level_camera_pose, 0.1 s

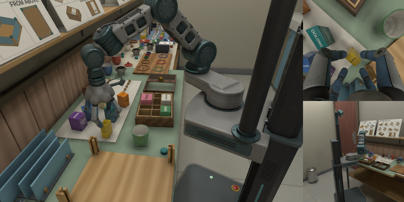R -203 499 666, 1 100 0, -22 0 -98, 56, tips 0 -37 157, 37 0 157, 0 37 157, -38 0 158. Base. Camera 600, -1 54 84, 100 2 0
R449625417501600500478500402056t500500500i500500500m500500500r500500500 B500500500

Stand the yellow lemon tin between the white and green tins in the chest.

R449625417500600500478500402056m500501500
